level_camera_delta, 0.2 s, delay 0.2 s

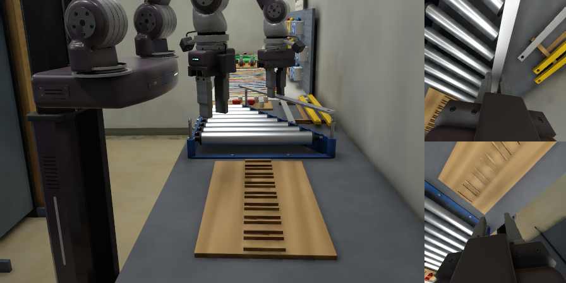R -2 179 847, 0 100 0, -66 0 -76, 40. L 175 204 1166, 0 100 0, 93 0 37, 19. Base. Camera 325, -1 28 96, 100 3 0

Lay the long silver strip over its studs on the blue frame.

R500500500 L511512504500500500481 B500500500
